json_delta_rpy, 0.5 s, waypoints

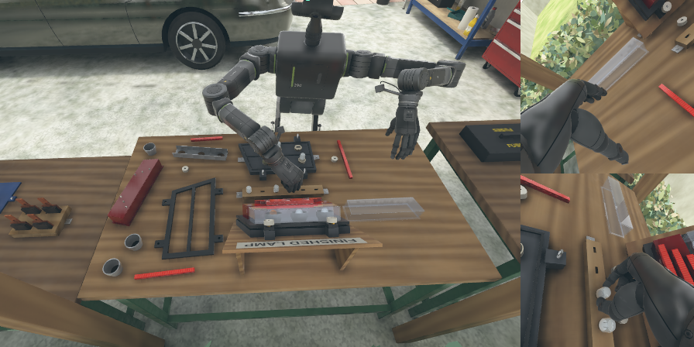R 618 -54 42, 0 0 -100, 37 93 0, 8, tips 15 30 124, 16 63 125, 6 44 74, -10 40 65, -21 39 59. L 463 300 136, 0 0 -100, -100 1 0, 96, tips 15 12 123, 21 -106 124, 4 -106 125, -13 -107 122, -28 -104 102. Base. Camera 1169 -103 783, -63 -7 -77, -10 100 -1

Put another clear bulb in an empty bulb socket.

{"right": {"position": {"x": -0.3, "y": 0.8, "z": 2.9}, "grip": 0.00, "thumb": {"thumb_x": 1.0, "thumb_y": 15.5, "thumb_z": -4.5}, "index": {"index_x": 2.4, "index_y": -15.7, "index_z": -4.7}, "middle": {"middle_x": 0.1, "middle_y": 0.0, "middle_z": -5.2}, "ring": {"ring_x": 0.0, "ring_y": 0.0, "ring_z": -5.1}, "little": {"little_x": 0.8, "little_y": 0.1, "little_z": -3.4}}, "left": {"position": {"x": -0.1, "y": -0.1, "z": 0.1}}}
